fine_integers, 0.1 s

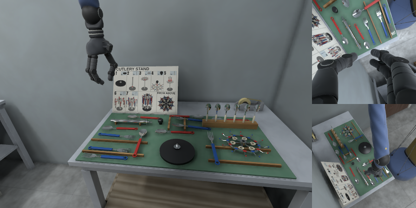R 753 36 290, -1 0 -100, -85 52 1, 34, tips 0 -29 176, 15 27 178, -15 27 178. Base. Camera 76 -320 504, 88 16 -44, 15 -99 -5
75287,3624,28952,15363,-27326,-63,3371,0,-2896,17648,1517,2726,17798,-1517,2725,17798,0,0,0

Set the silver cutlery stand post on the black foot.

76745,655,23406,17600,-26002,21,3348,0,-2861,17666,1517,2743,17821,-1517,2743,17821,0,-1,0
